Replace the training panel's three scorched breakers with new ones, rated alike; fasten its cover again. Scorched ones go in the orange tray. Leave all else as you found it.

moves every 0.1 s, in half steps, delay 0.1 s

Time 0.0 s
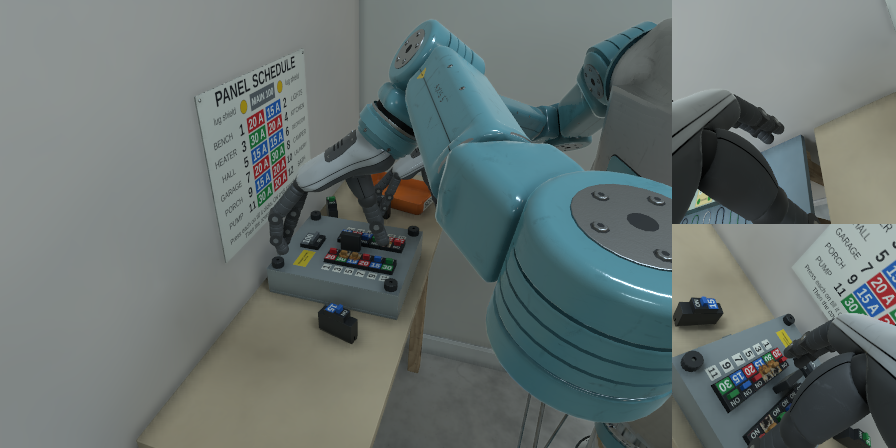C530 R535608450500600500400500499096t515488623i521606624m504606625e620581485 L499572367500600500600500501096t515512623i521394624m504394625e534534295

hold
R500502500 L500502500
Re505492496 Le501496498
Re509486494 Le503490499
R500500500e509484494 L500498500e504488498
R500500500e506488494 Le503490499
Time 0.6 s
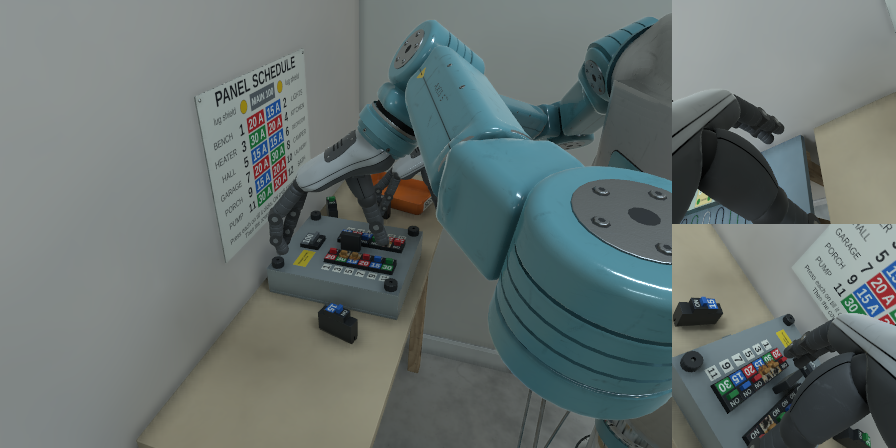C530 R535608450500600500400500499096t515488623i521606624m504606625e621579484 L499572367500600500600500501096t515512623i521394624m504394625e534533295

hold
hold
hold
hold
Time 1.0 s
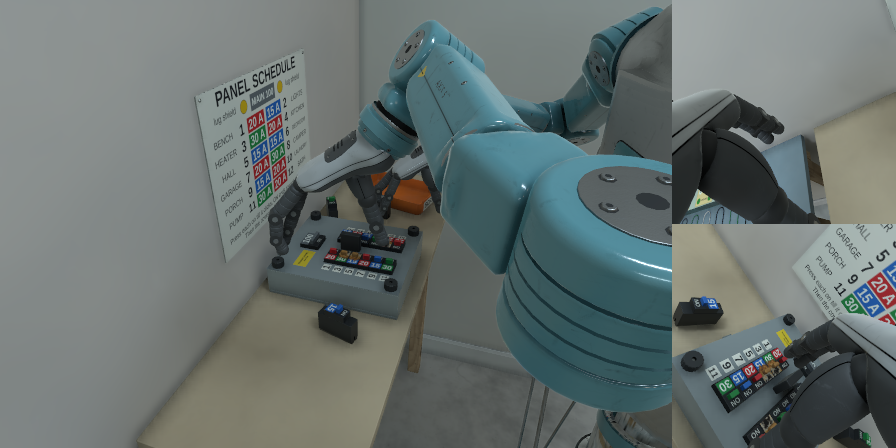C530 R535608450500600500400500499096t515488623i521606624m504606625e622578484 L499572367500600500600500501096t515512623i521394624m504394625e534532295

hold
B502494495
B506483485
B511471475
B514460466
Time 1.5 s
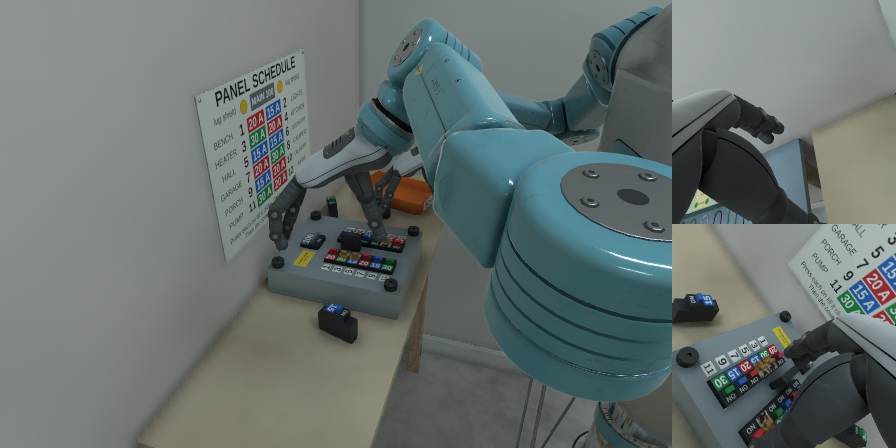C530 R536608456500600500400500502096t515488623i521606624m504606625e624578490 L498571374500600500600500498096t515512623i521394624m504394625e529532305

B516451459
B518445454
B519442451
B519441450
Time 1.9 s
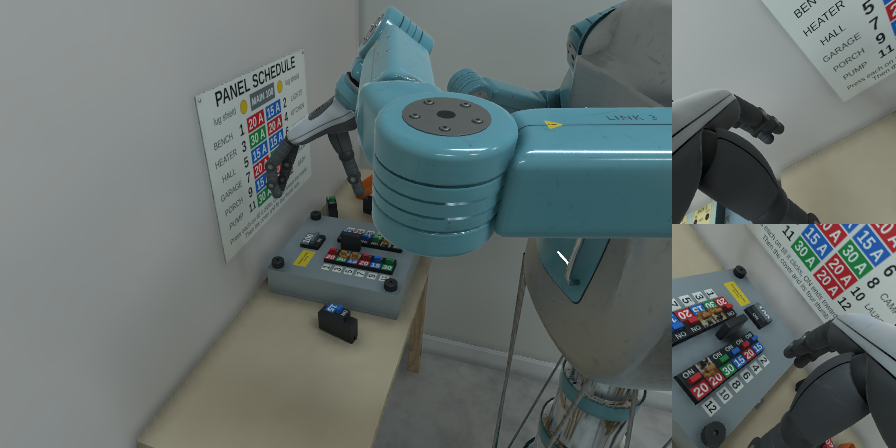C530 R542608489500600500401500515096t515488623i521606624m504606625e634578512 L493572413500600500599500485096t515512623i521394624m504394625e514532341

B519443452
B518447455
B515454460
B512462468
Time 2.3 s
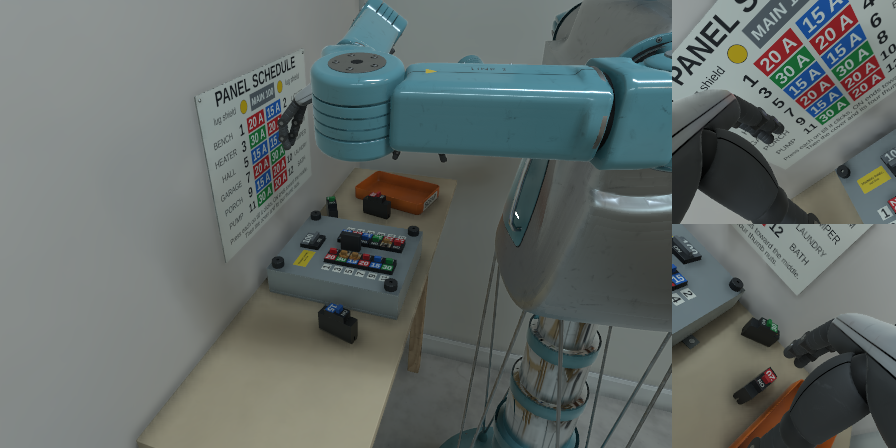C530 R553608524500600500404500529096t515488623i521606624m504606625e647578532 L493572456500600500596500471096t515512623i521394624m504394625e504532380

B509473477
B506485487
hold
hold
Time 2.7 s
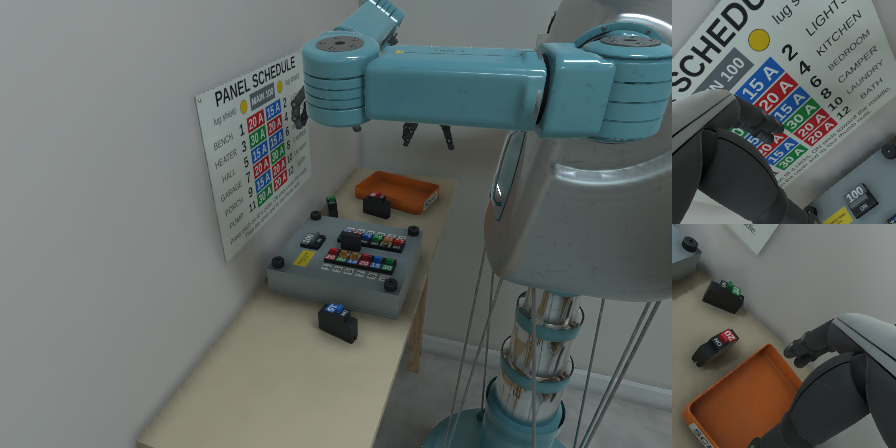C530 R559609538500600499406500535096t515488623i521606624m504606625e652578538 L496572474500600499594500465096t515512623i521394624m504394625e502532393

R501498496
hold
hold
hold
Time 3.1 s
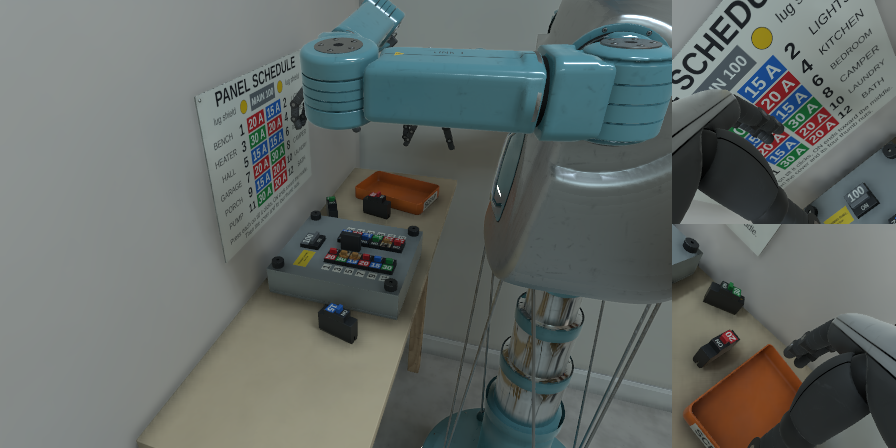C530 R559608537500600500406500535096t515488623i521606624m504606625e652578538 L495572473500600500594500465096t515512623i521394624m504394625e502532393

hold
hold
E513500
E538499
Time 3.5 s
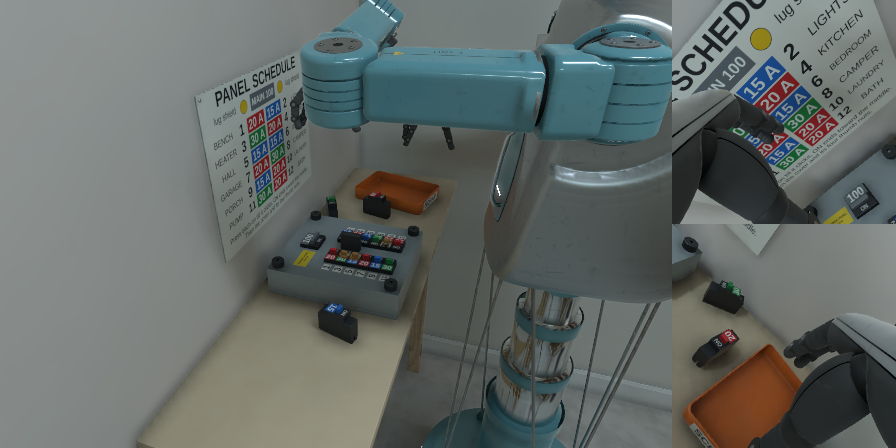C530 R559608537500600500406500535096t515488623i521606624m504606625e652578538 L495572473500600500594500465096t515512623i521394624m504394625e502532393

E571497
E603496
E626496
E637495
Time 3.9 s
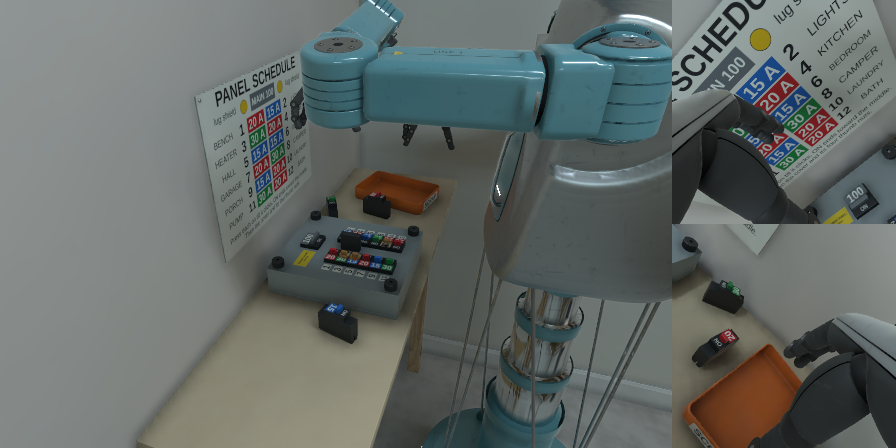C530 R559608537500600500406500535096t515488623i521606624m504606625e652578538 L495572473500600500594500465096t515512623i521394624m504394625e502532393

E634495
E618496
E589497
E553498
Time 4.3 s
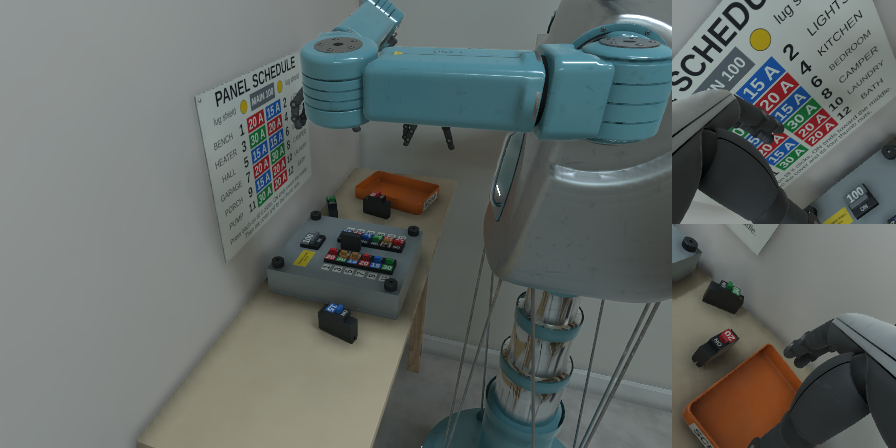C530 R559608537500600500406500535096t515488623i521606624m504606625e652578538 L495572473500600500594500465096t515512623i521394624m504394625e502532393

hold
hold
hold
hold
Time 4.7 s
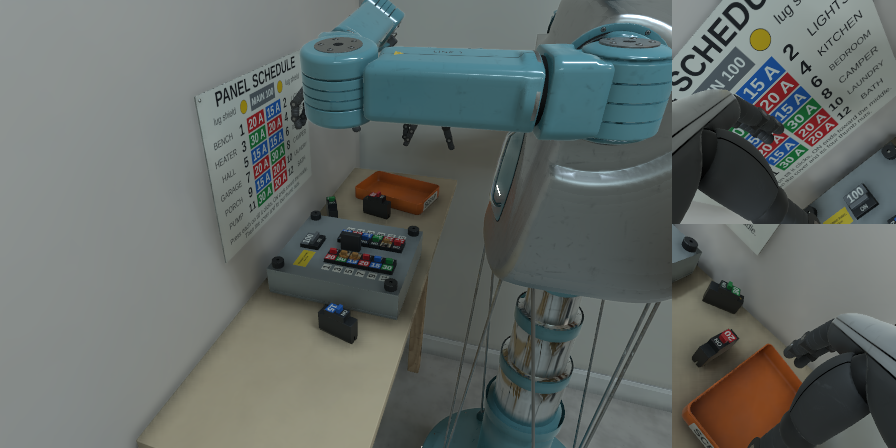C530 R559608537500600500406500535096t515488623i521606624m504606625e652578538 L495572473500600500594500465096t515512623i521394624m504394625e502532393

hold
hold
hold
hold
Li501500500m501500500
Li502500500
Li502500500m502500500
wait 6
Ri501500500m501500500
Ri502500500m502500500
Ri502500500
hold
hold
hold
hold
R488502492500502500500t500502501i500494501m500497500 L498510494500506500500t500498501i501506501m500503500
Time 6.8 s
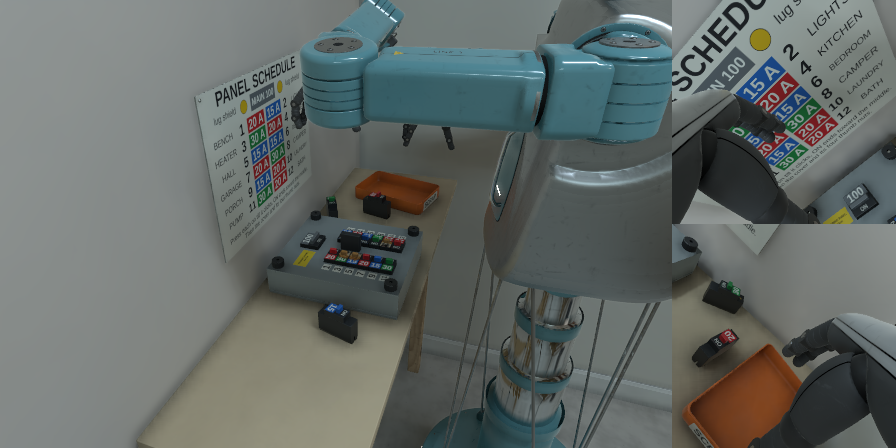C530 R559608537500600500406500535096t515488623i523605624m506606625e652578538 L495572473500600500594500465096t515512623i523394624m506394625e502532393

R476506481500506500500t500508501i500489501m500492500 L496520489500512500500t500492501i501511501m500508500
R461510470500510500500t500512501i501486501m500488500 L492534479500518500500t500488501i500514501m500512500
R452512462500512500500t500513501i501488500m500488500 L488544474500526500500t500487501i500512500m500512500
R443514455500514500500i500489500m500488500 L488554468500532500500i500511500m500512500
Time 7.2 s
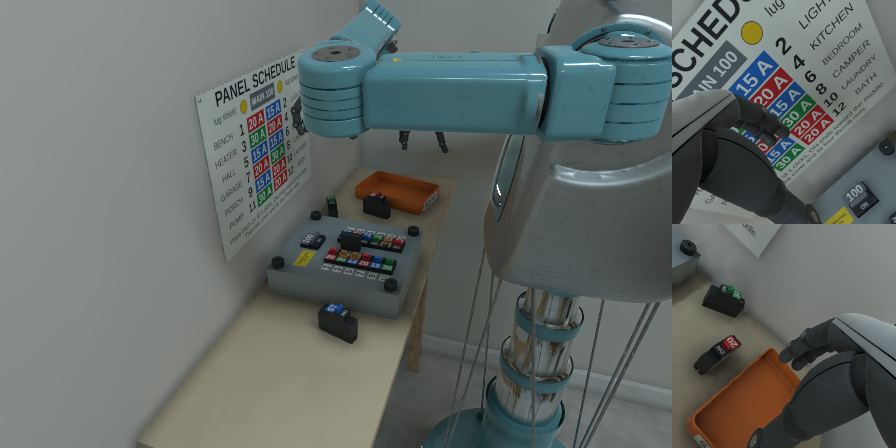C530 R553610533500600500408500539083t515496624i524592626m506596625e642584539 L494577470500600500590500456083t515504624i524408626m506404625e501536385

R436516449500516500500i500489500m501488500 L487558466500534500500i500511500m500512500
R433516446500518500500t500503498i500489500m501488500 L487560464500536500500t500497498i500511500m500512500
R432516444500518500500t500507499i500488500m500488500 L487560464500536500500t500493499i500512500m500512500
R432516444500518500500t500510500i500495500m500489500 L487560464502536499500t500490500i500505500m500511500e507522438
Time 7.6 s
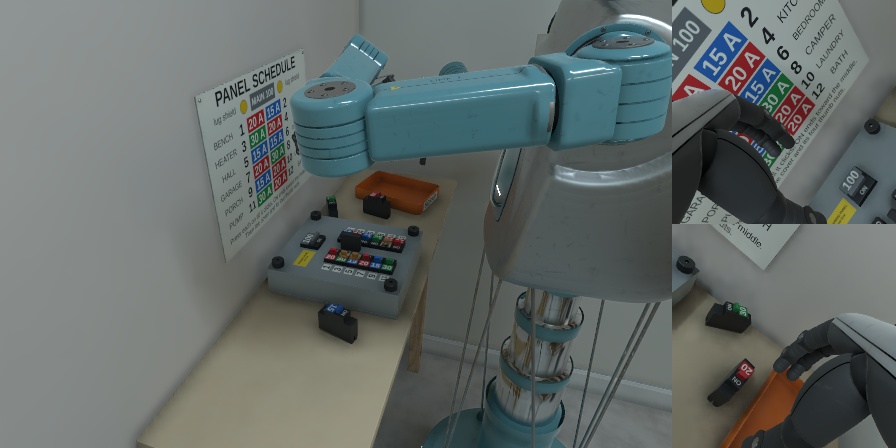C530 R539613522500600500414500551059t515505625i524578626m507581625e621595531 L492589463500600500575500434059t515495625i524422626m506419625e501543372

R430516445501516502500t500511500i500496500m500495500 L487560464502536499500t500489500i500504500m500505500
R430516445501516502500t500511500m500496500 L487560464500534500500t500489500i500502500m500504500
R430518445500518500500t500503499i500496499m500497499 L487562466499534498500t500497499i500504499
R431518447500518500500t501515497i499491498m500490497 L487560466500536500500t501485497i499509498m500510497
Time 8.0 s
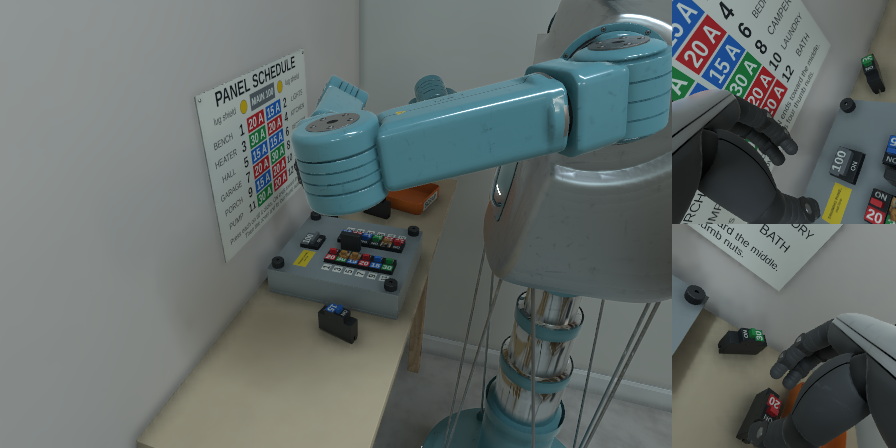C530 R525617510500600500421500561039t515518624i524572626m507573625e603600518 L489602455500600500556500417039t515482624i524428626m506427625e503548361

R432518449501518502500t500503500i499500500m500499500 L486558467500536500500t500497500i500499500m500501500
R428520456501520502500t500509499i500498500m500497500 L483558470500536500500t500491499i500502500m500503499
R425524464499524503500t499497502i501504501m500505502 L478558476500536500500t499503501i500496501m500496501
R425528477500526504500t499497501m500503501 L468554484499536503500m500497501
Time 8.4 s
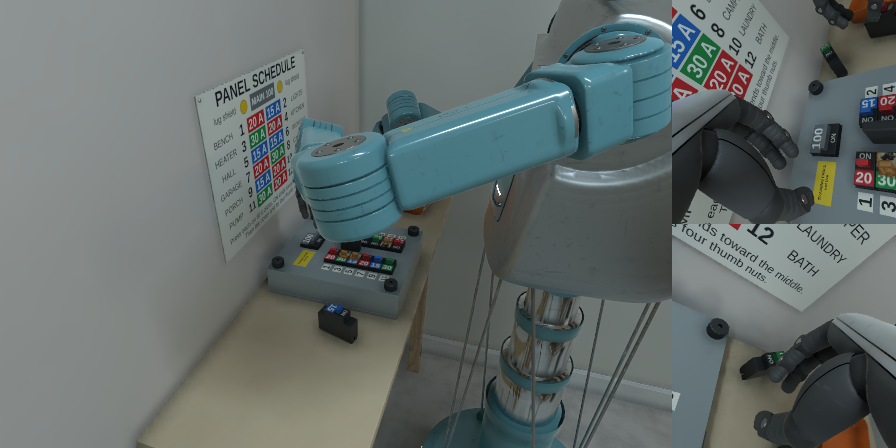C530 R509621500500600500431500572027t516526623i523568625m507568624e588600506 L486615448500600500532500405027t516474623i524431625m506432624e505551356

R426530489500526504500 L460550491500536504500
R430530502500526504500 L451548501500536504500
R437530508502526506500i500501500e447470483 L446544509500534504500
R447528513502524506500e451466499 L445538514501532504500
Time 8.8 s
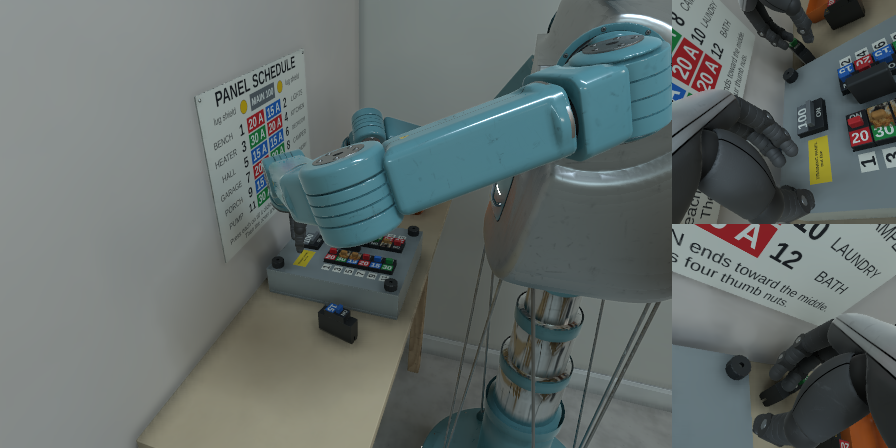C530 R494627498498600501446498584034t515522625i524571625m507571625e575594498 L476626447498600500507500400034t515477624i523429625m506429625e505556363

R455522517500520504500e456468503 L449530517502528506500
R469516514500514504500e467474502 L461522515502520506500
R479512508501510502500e479482501 L474514510501512504500
R491506503501506502500e489490500 L486506503501506502500
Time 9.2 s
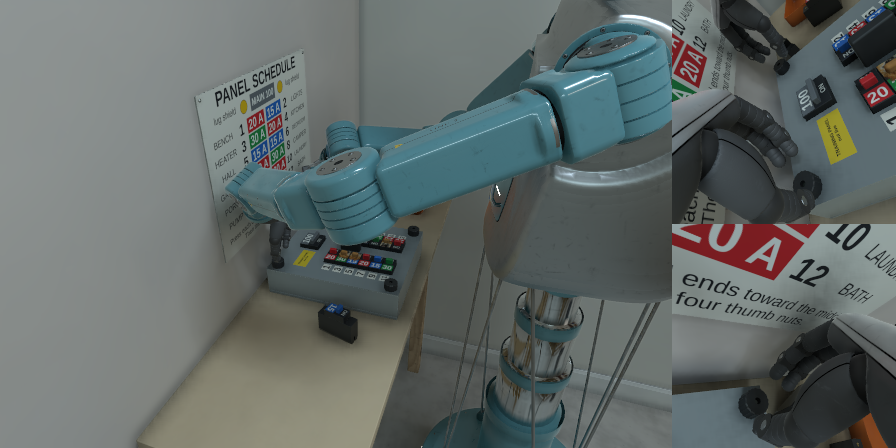C530 R485632501495600502458496591035t515522625i524572625m507571625e568589498 L467632451496600502489502401034t515478624i523429625m506429625e506561375

R496502501
hold
hold
R504510499499502498500 L504510500497498499500
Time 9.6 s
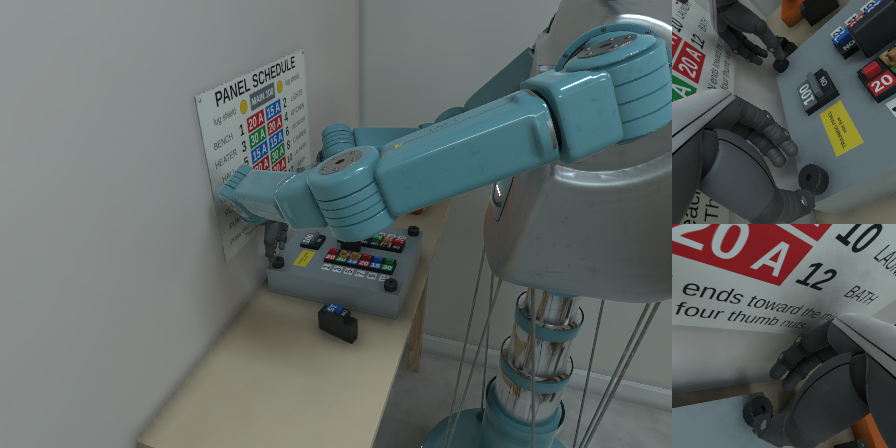C530 R484632501495600502460496592035t515522625i524572625m507571625e567588498 L466632451495600502487502401034t515478624i523429625m506429625e506561376

R505520496499504496500e494496500 L506520500497496497500
R503526497497504497500e491492505 L504526499499496498500
R500524500e493492509 L500526500
R500518500e496496506 L500518500
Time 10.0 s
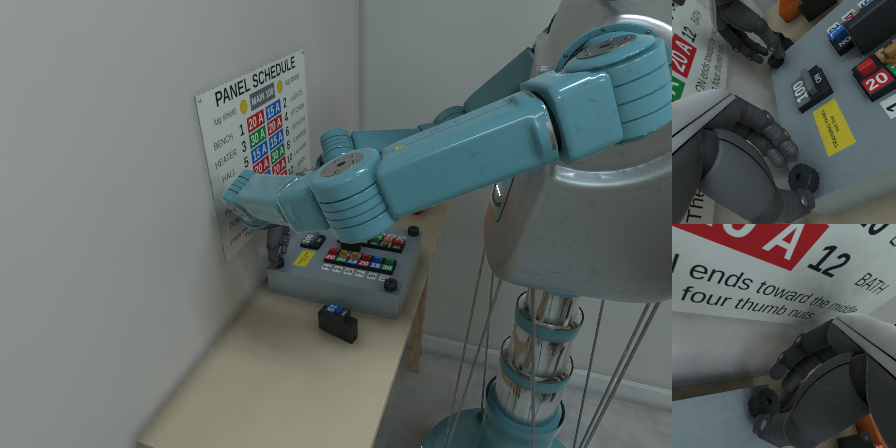C530 R485636501497600501462498593035t515522625i524572625m507571625e566587499 L467636451496600501489501401034t515478624i523429625m506429625e507564377

hold
hold
hold
hold
Rt500504500i500497500m500497500 L500500500499498498500t500498500i500503500m500503500
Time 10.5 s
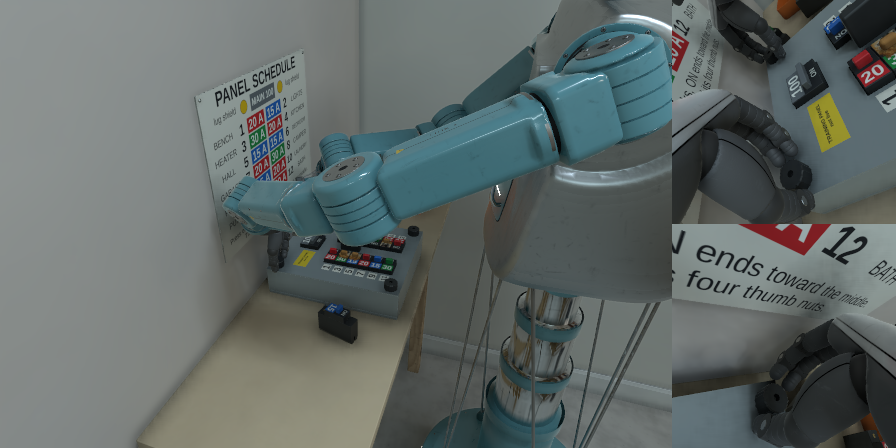C530 R485638500497600501462498593035t515522625i524572625m507571625e566587499 L467638451496600501489501401034t515478624i523429625m506429625e507564378

R500500500502498499500t500506500i500495500m500495500 Lt500495500i500505500m500505500
Ri500495500m500495500 L500500500500496500500i500505500m500505500
R500500500500496500500t500505500i500495500m500495500 L500500500500494500500t500496500i500505500m500505500
R500500500500490500500t500500499i500495500m500495500 L500500500500490500500t500501500i500505500m500505500
